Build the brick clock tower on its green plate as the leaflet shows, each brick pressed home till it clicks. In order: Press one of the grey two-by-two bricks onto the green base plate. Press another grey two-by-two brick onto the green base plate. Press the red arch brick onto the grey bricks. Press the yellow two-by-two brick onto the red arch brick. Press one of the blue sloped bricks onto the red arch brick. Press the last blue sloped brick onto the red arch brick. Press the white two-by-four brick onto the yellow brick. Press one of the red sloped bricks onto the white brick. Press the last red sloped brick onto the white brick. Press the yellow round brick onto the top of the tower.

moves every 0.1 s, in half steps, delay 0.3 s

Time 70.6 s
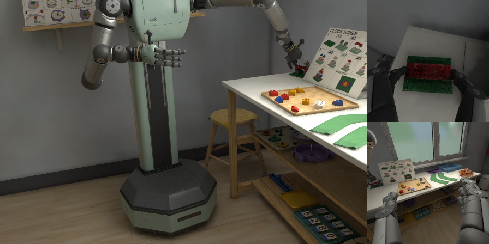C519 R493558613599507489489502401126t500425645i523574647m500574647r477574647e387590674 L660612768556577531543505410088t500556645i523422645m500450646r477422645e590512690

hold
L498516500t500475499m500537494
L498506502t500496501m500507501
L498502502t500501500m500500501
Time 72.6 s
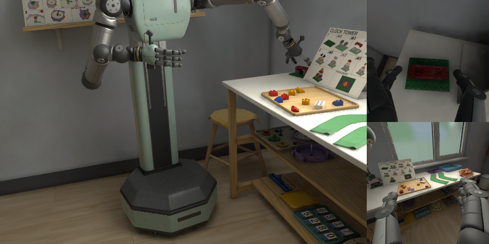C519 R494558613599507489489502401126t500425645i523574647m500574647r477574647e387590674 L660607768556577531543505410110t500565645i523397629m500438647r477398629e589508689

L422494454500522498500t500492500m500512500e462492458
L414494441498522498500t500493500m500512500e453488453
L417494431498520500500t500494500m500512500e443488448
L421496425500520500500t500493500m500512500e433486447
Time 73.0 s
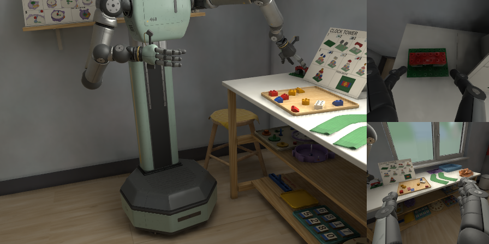C519 R494558613599507489489502401126t500425645i523574647m500574647r477574647e387590674 L650607762559577525533505406089t500556645i523397629m500449647r477397629e586508684

L430496418500522500500t500492500m500511500
L437496415500522500500t500491500m500505500
L443496409500522500500t500491500m500505500
L452496406498520500500t500491500e410484458
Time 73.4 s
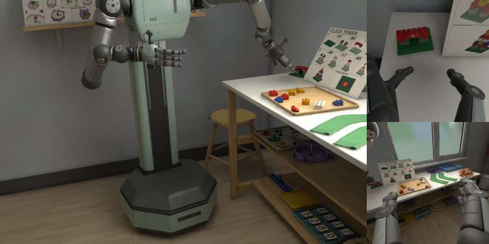C519 R494558613599507489489502401126t500425645i523574647m500574647r477574647e387590674 L632606746562577515518505402069t500550645i523397629m500463647r477397629e573505673

L458498403498520500500t500491500e413482467
L466498402500522500500t500500499m500502500e412482473
L477498399500522500500t500492498i500502501m500514496r500502501e416484479
L481500397498520500500t500498500i500501500m500500499r500501500e425484486
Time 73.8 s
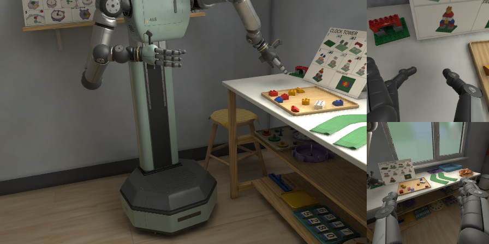C519 R494558613599507489489502401126t500425645i523574647m500574647r477574647e387590674 L621605725564577504502504400054t500540645i523397629m500469647r477397629e554503663

L489500394498520500500t500495500i500500499m500498500r500500499e450466495
L497502395500520500500m500493502e479458504
L505504396500522500500t500497500i500499500r500499500e484468502
L511506401498522500500i500500501r500500501e486490501
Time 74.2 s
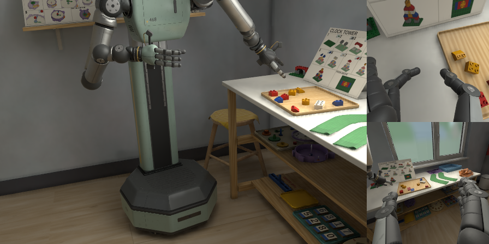C519 R493558613599507489489502401126t500425645i523574647m500574647r477574647e387590674 L616605702564577493485504401042t500535645i523399630m500475645r477399630e536499658

L513506411498522500500i500500501r500500501e492500499
L513508431500518500500e504504500
L511510457500514500500e506508499
L508510481498508500500i500499499
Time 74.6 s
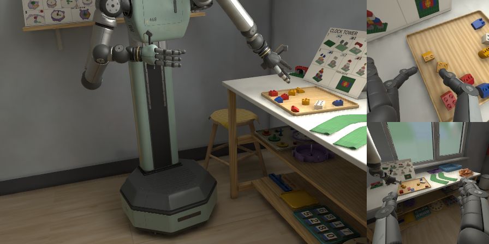C519 R493558613599507489489502401126t500425645i523574647m500574647r477574647e387590674 L617606679562577483470503405045t500533645i523397629m500470647r477397629e531493658

L505504494498504500500r500499499
L500502500
hold
hold
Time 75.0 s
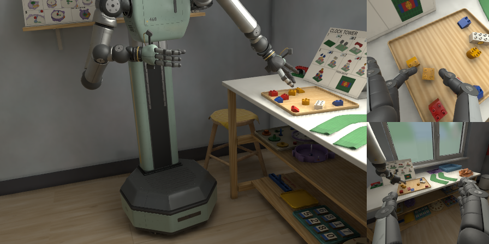C519 R493558613599507489489502401126t500425645i523574647m500574647r477574647e387590674 L619608670561576478462503408045t500532645i523398630m500470647r477399630e532494658

Lr500498498
hold
L502500502
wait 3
L498514504t500497500i500499499m500504500r500498498
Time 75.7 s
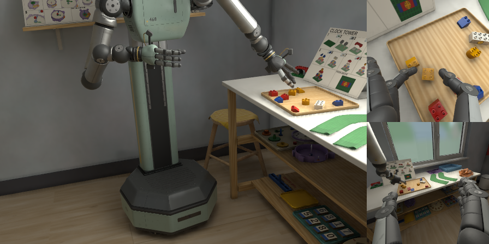C519 R493558613599507489489502401126t500425645i523574647m500574647r477574647e387590674 L620609670561576477461503408045t500532645i523398630m500470647r477399631e532494658

L496528504t500495500m500505500
L496536502m500505500
L498534500t500495500m500505500r500498498
L498524500500500500500t500495500m500505500
L500514502t500495500m500505500
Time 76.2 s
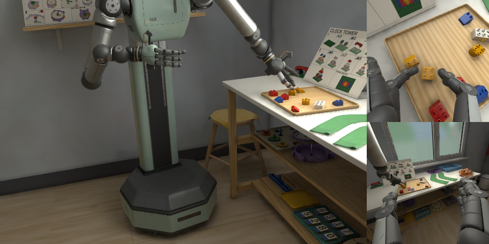C519 R493558613599507489489502401126t500425645i523574647m500574647r477574647e387590674 L619613670560576477461503408039t500530645i523399631m500473647r477399631e532497657

L500506502t500495500m500505500
Lt500500501m500501500e506496501
Lt500488496i500500499m500519493r500499499
Lt500476490i500503502m500537481r500502501
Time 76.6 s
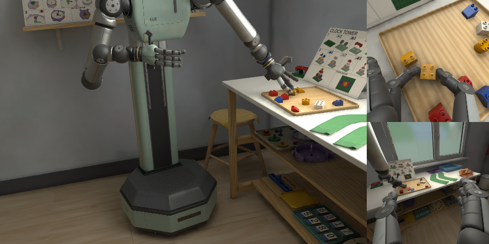C519 R493558613599507489489502401126t500425645i523574647m500574647r477574647e387590674 L619618670560576477461504408030t500525645i523399631m500478647r477400631e533502657

Lt500467483i500506505m500547470r500505504
L500496502i500506504m500545470r500506505
L500488504t500467483i500504503m500546470r500505503
L499476510t500468484i500503502r500503502
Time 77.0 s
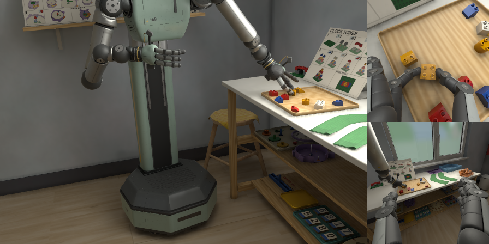C519 R493558613599507489489502401126t500425645i523574647m500574647r477574647e387590674 L619618670560576478461504408025t500523645i523403634m500480646r477403634e534502657

L499460526500502500500i500501501r500503502
L499448548500506500500r500506503
L500450574500514502500e545468513
L504456595500518502500e580476521
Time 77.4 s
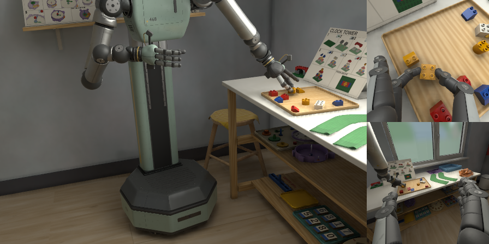C519 R493558613599507489489502401126t500425645i523574647m500574647r477574647e387590674 L619614672560576477461503408024t500522644i523411640m500480646r477410639e533500657

L510468598500518502500r500505503e604492529
L514476592500516500500i500501500r500506503e624500543
L517480590498516500500e644510564
L519482588498518502500e652516585
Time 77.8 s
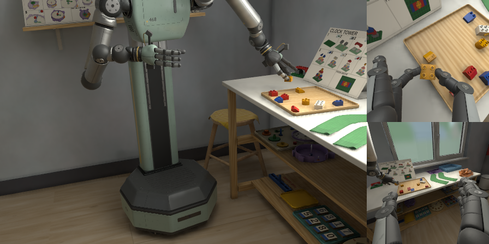C519 R493558613599507489489502401126t500425645i523574647m500574647r477574647e387590674 L619604688557577472452504412024t500522644i523411640m500480646r477416642e542494660

L523486591500518502500i500504502r500502501e646512604
L530488596498520500500i500506503e640508625
L536488600498520500500e627486652
L539490605498520500500i500505503e603464666
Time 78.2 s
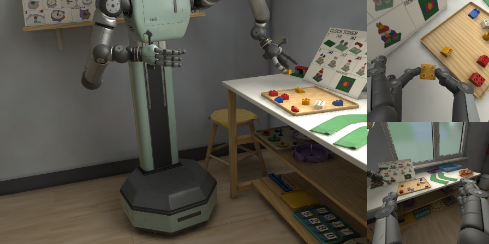C519 R494558613599507489489502401126t500425645i523574647m500574647r477574647e387590674 L622600707554577466442504418024t500522644i523412640m500480646r477421645e570495672

L543492605498522500500i500505502e577460669
L547496604500522500500e551468660
L552498602500520500500e531474646
L558500599500520500500e518484637
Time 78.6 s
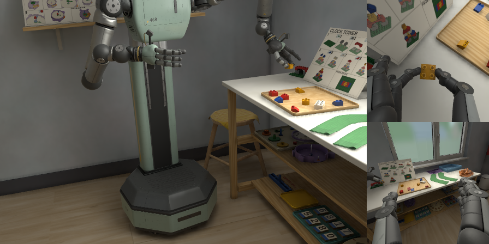C519 R494558613599507489489502401126t500425645i523574647m500574647r477574647e387590674 L630598729548577457431503428024t500522644i523418644m500480646r477422645e597492704

L562504595502518500500e506494629
L567506590502518498500e499508623
L570510584500518498500e499536606
L563514569500518500500e497548588
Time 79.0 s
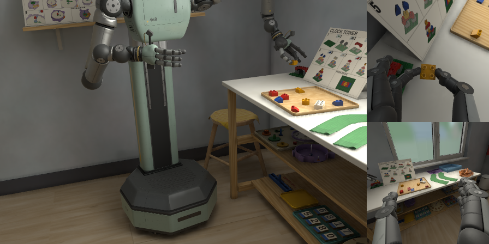C519 R494558613599507489489502401126t500425645i523574647m500574647r477574647e387590674 L642598750540577450420503440024t500522644i523422645m500480646r477422645e605487738

L553514552500518498500e492546580
L537514532500512498500e490534557
L520512518500506498500
L507506507502504498500
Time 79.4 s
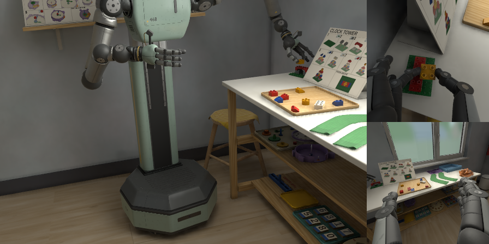C519 R494558614599507489489502401126t500425645i523574647m500574647r477574647e387590674 L656602767532577445412502452024t500522644i523422645m500480646r477422645e605493761

hold
hold
hold
hold
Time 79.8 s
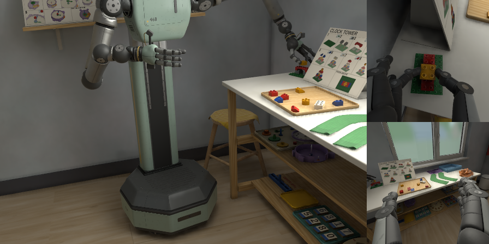C519 R494558613599507489489502401126t500425645i523574647m500574647r477574647e387590674 L660605770530577443410503457024t500522644i523422645m500480646r477422645e603499770

hold
L498496500
L496496498
hold
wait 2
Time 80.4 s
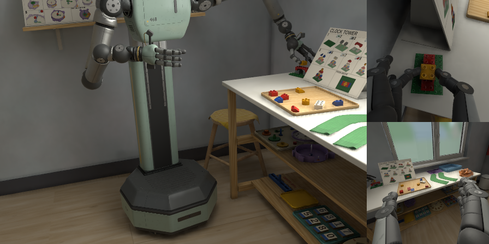C519 R494558613599507489489502401126t500425645i523574647m500574647r477574647e387590674 L661605770530577444410503457024t500522644i523422645m500480646r477422645e603499770

L500504498500500498500
L501510494
L499512494500498498500
L498508498
L500502502500500498500
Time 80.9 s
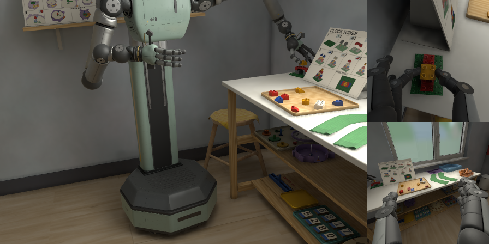C519 R494558613599507489489502401126t500425645i523574647m500574647r477574647e387590674 L661605770530577444410504457024t500522644i523422645m500480646r477422645e603499770

L500500504
L496500504
L492500499
L496504498
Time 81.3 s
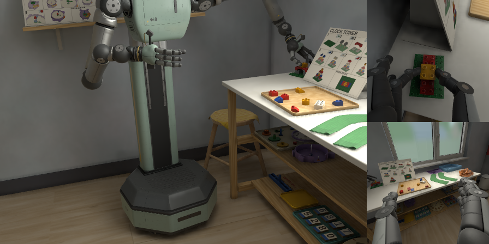C519 R494558613599507489489502401126t500425645i523574647m500574647r477574647e387590674 L661607769532577444410505456024t500522644i523422645m500480646r477422645e603500770

L500510496
L500520498
L500530502
L500526502
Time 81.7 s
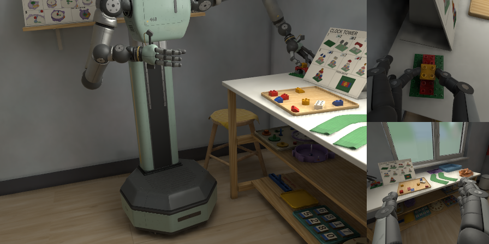C519 R494558613599507489489502401126t500425645i523574647m500574647r477574647e387590674 L660608769532576444410505456024t500522644i523422645m500480646r477422645e603500770

L500526504
hold
hold
L500514502t500476490m500538480
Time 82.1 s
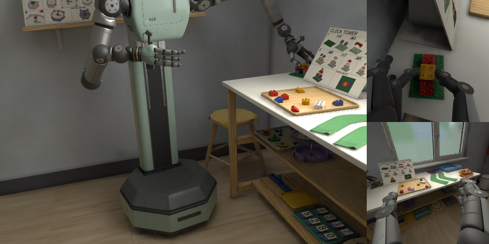C519 R493558613599506489489502401126t500425645i523574647m500574647r477574647e387590674 L660609768533576443410506456024t500521643i523422645m500480646r477422645e603502772

L500504502t500492498m500515496
L498502500t500501500m500501500
L498498500m500500501
Lm500499500
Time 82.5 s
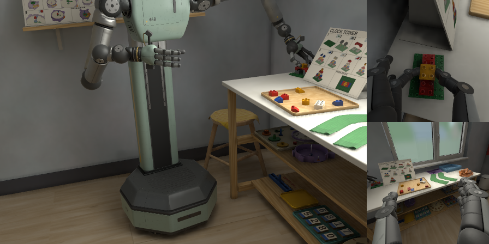C519 R493558613599507489489502401126t500425645i523574647m500574647r477574647e387590674 L660609768532576444410506456025t500521643i523422645m500479646r477422645e603501771

L498496500t500500499
L496486500t500502500m500499499
L492472497t500508500i500492496m500493499r500492496
L479456490t500511501i500486492m500491499r500486492
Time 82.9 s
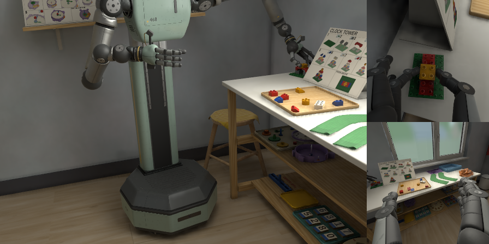C519 R494558613599507489489502401126t500425645i523574647m500574647r477574647e387590674 L661609768532576444410505456029t500523644i523422645m500477647r477422645e603500770

L464444478498502500500t500508501i500486492m500493500r500483489e500446466
L446444458498506500500t500503501i500487492m500497500r500485489e496436463
L432450440498508500500i500490493m500500501r500489492e488422461
L429464426498508500500i500491494r500492494e487430454
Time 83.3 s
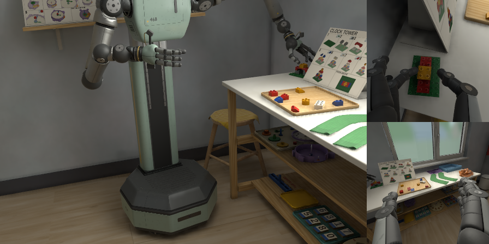C519 R494558613599507489489502401126t500425645i523574647m500574647r477574647e387590674 L658602767532577444410505456043t500530644i523413640m500470646r477413641e604496766

L433476414498508500500i500493495r500495496e490446447
L440486405498508500500e492460443
L448492402498508500500
L457498397498508502500i500499499e493476437
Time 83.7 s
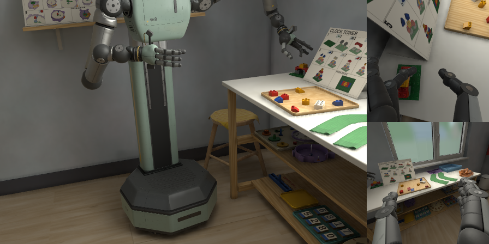C519 R494558613599507489489502401126t500425645i523574647m500574647r477574647e387590674 L644593752529576441408505461045t500532645i523401632m500469647r477400631e602480757

L465502396498508502500
L473504393498508500500
L481506393500506500500
L488508390500506500500
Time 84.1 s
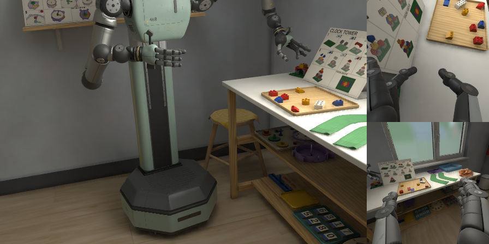C519 R494558613599507489489502401126t500425645i523574647m500574647r477574647e387590674 L634592730526575439406505466045t500532645i523399631m500469647r477398629e600473744

L492508390498508500500e491494455
L497510391498508500500e492500461
L505510392498508500500e491510437
L512510391498506500500e484526400
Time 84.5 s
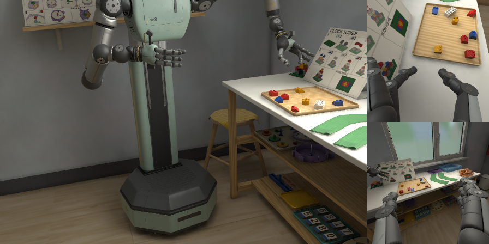C519 R494558613599507489489502401126t500425645i523574647m500574647r477574647e387590674 L631594706523574437405505471045t500532645i523399631m500469647r477398629e598470732

L514514389498506500500e476538381
L518516389498508500500e468548380
L521514394498508500500e463556390
L525514396498506500500e460562401
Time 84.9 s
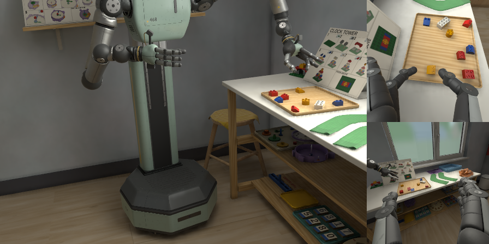C519 R494558613599507489489502401126t500425645i523574647m500574647r477574647e387590674 L633596682520573435403504475045t500532645i523399631m500469647r477398629e596472718

L529514396498506500500e461566415
L533516397498506500500e463576428
L535516395498506498500e470584441
L539518398498506498500e480586460
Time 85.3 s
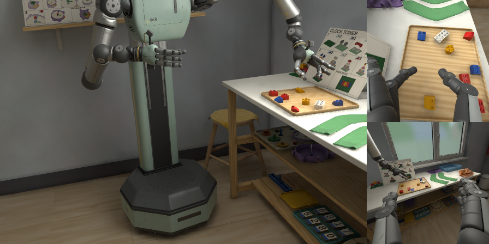C519 R494558613599507489489502401126t500425645i523574647m500574647r477574647e387590674 L639600658516573434402504481045t500532645i523399631m500469647r477398629e588484694

L543518402498506500500e492586483
L539516420498506500500e502582498
L533514439496506498500e507574509
L524512462e509556513
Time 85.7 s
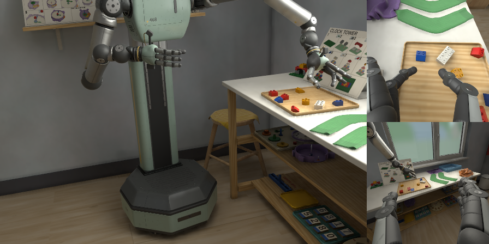C519 R494558613599507489489502401126t500425645i523574647m500574647r477574647e387590674 L647605635512573432401503486045t500532645i523399631m500469647r477398629e582501681

L516508480498500498500
L507502493
L502498502
hold
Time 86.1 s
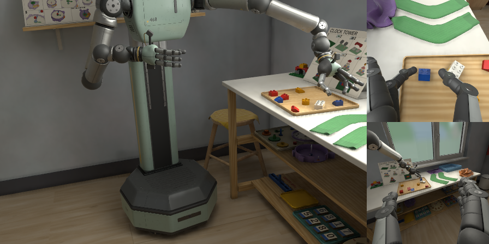C519 R494558613599507489489502401126t500425645i523574647m500574647r477574647e387590674 L653609623509572431401503490045t500532645i523399631m500469647r477398629e583517682

hold
hold
hold
hold
L500496504
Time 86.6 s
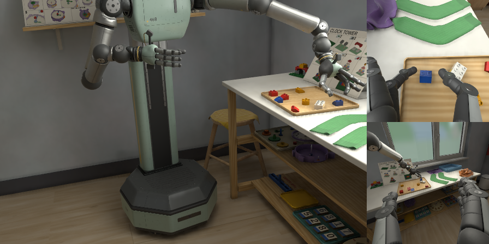C519 R494558613599507489489502401126t500425645i523574647m500574647r477574647e387590674 L654609622510571431401504490045t500532645i523399631m500469647r477398629e584518683

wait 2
L498498502
hold
L500506504t500497501m500504500
L501520506t500496501m500506500e501532506
L501530506502502500500t500495500e505542513
L500534504t500495500m500506500
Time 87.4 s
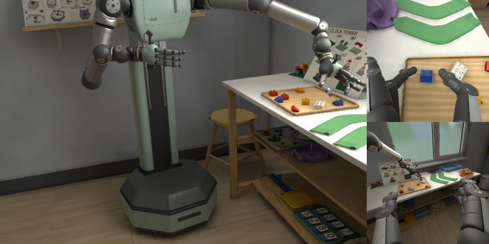C519 R494558613599507489489502401126t500425645i523574647m500574647r477574647e387590674 L654609623510571431401504490045t500532645i523399631m500469647r477398629e584518683

L502528504t500494500m500506500
L498518504t500495500m500506500
L498506502t500495500m500506500
Lt500494498i500499499m500510497
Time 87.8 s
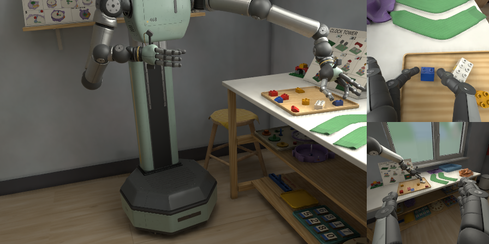C519 R494558613599507489489502401126t500425645i523574647m500574647r477574647e387590674 L655615624509572431400504491035t500528645i523399631m500475647r477398629e585525685

L498500502t500481493i500501501m500528487r500503503
Lt500470486i500504504m500543474r500505504
Lt500467483i500507506m500547469r500506505
Lt500467483i500508506r500506505
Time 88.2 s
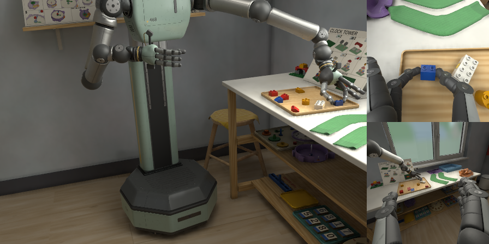C519 R494558613599507489489502401126t500425645i523574647m500574647r477574647e387590674 L655617624509572431401504491028t500524645i523399631m500479647r477398629e585527687

L496492502r500506505
L496480504i500506504r500507505
L489466511i500506504r500507504
L475452528500498500500i500507504r500507504
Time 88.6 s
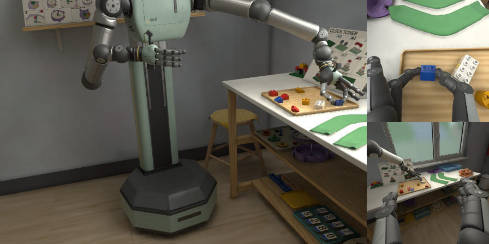C519 R494558613599507489489502401126t500425645i523574647m500574647r477574647e387590674 L655618624509572431401504491025t500522644i523405636m500480646r477403634e585527687

L461446546500496500500r500507504
L449444565500496500500i500504502r500507504
L443452580500496500500i500505502r500507504e469442469
L444460589500494500500i500505502r500507503e480448480
